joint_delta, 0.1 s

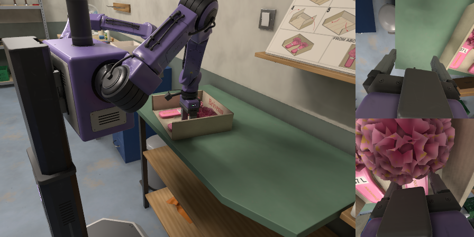R joints 135 4 32 113 -33 -43 86, 421 -76 837, -1 0 -100, -27 -96 0, 72. L joints 139 61 43 113 -51 -85 57, 495 287 966, 17 -3 -98, -18 -98 0, 94. Torso joints 699. Base. Camera -194 -826 1335, 54 72 -44, 81 -59 2

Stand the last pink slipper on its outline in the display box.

R498499498499498503499520 L499500500499500500500500 B500500500
